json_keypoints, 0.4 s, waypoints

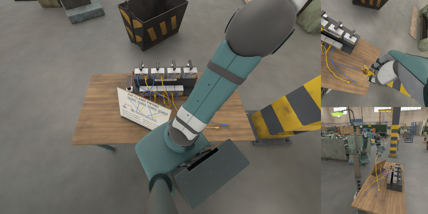R 208 -474 1467, -36 27 -89, 58 -68 -44, 9, tips 15 33 124, 23 56 125, 4 57 124. Base. Head -30 63. Camera -5 141 1811, 39 -23 -89, -51 -86 0
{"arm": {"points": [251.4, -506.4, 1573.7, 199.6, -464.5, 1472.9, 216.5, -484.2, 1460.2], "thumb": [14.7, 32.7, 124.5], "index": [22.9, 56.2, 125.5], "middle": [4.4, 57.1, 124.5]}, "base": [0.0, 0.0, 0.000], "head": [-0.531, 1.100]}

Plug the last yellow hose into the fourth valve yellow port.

{"arm": {"points": [178.8, -594.7, 1498.5, 129.8, -534.1, 1406.8, 139.7, -546.9, 1395.1], "thumb": [17.4, 57.4, 115.0], "index": [20.3, 40.7, 118.6], "middle": [4.6, 50.2, 121.3]}, "base": [0.3, 0.0, 0.000], "head": [-0.529, 1.100]}
